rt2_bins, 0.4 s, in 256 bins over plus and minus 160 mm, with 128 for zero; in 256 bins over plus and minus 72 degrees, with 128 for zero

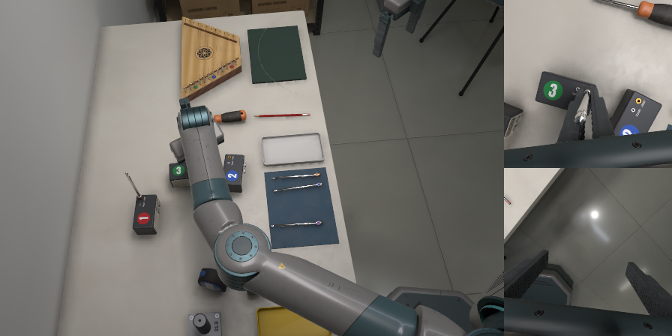R 721 -334 212, 0 0 -100, 0 -100 0, 128. L 844 284 73, 23 -4 -97, -17 -99 0, 9. Camera 227 550 1126, 41 -30 -86, -64 -77 -4

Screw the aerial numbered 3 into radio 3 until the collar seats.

0 128 128 128 128 128 128 0 128 128 128 128 128 127 212
